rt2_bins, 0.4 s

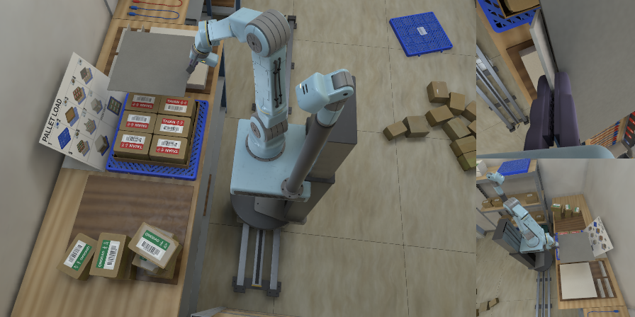R 379 -211 310, 42 1 -91, 91 0 42, 2. Base. Camera 112 622 1391, 4 -39 -92, -99 -11 0

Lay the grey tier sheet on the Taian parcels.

0 136 205 128 128 128 128 255 128 128 128
